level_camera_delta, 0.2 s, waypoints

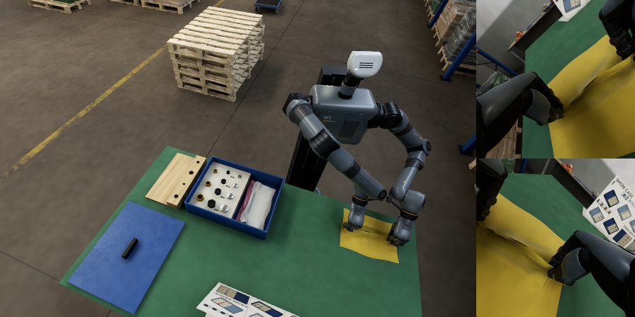R 577 1128 553, -1 100 -2, -35 -2 -94, 0, tips 16 32 124, 23 47 124, 6 49 124, -13 47 121. L 742 1128 496, -1 100 -3, 36 3 93, 0, tips 16 -34 124, 24 -48 124, 6 -51 125, -13 -48 121. Base. Camera 1985, 2 76 65, 100 -3 0

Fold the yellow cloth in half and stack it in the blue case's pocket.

R500502499500500500501t501511497i500496498m500498499r499500500 L501502500500500500500t501485496i500503499m500504498r500500500 B500500500
